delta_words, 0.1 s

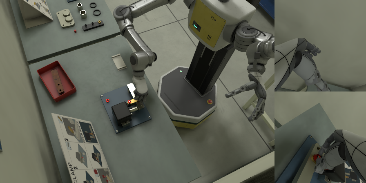R 33 1195 621, -29 95 -13, 41 0 -91, 2, tips 17 38 123, 19 64 124, 7 48 68, -11 47 61. L 425 841 406, -71 45 -54, -65 -15 74, 104, tips 9 10 133, 25 -112 135, 6 -113 135, -11 -113 131. Base. Camera 1282, 2 87 49, 100 -3 0

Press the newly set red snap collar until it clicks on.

R up 2 tipaway 0 close 2t501508498i501492497m500500500r500500500 L right 0 B500500500
